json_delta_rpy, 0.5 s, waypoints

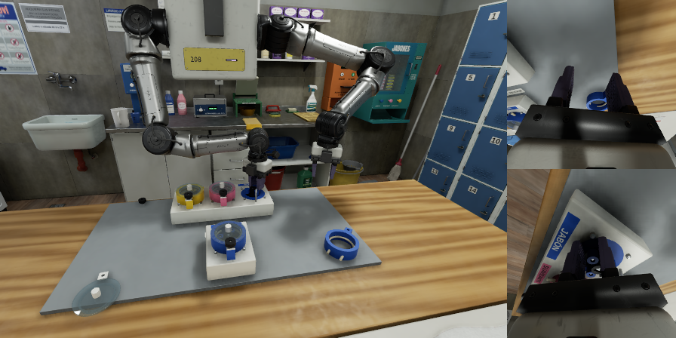R 248 127 84, 0 0 -100, 71 71 0, 23. L 315 348 150, 0 0 -100, 42 91 0, 50. Base. Camera 1000 -38 504, -89 18 -42, 19 98 2

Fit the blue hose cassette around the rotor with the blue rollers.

{"right": {"position": {"x": 1.9, "y": -2.5, "z": 15.7}, "grip": 0.26}, "left": {"position": {"x": 13.1, "y": -4.6, "z": -2.9}, "rotation": {"roll": 0.0, "pitch": 0.0, "yaw": 0.5}}, "base": {"forward": 0.0, "left": 0.1, "turn_left": 0.0}}
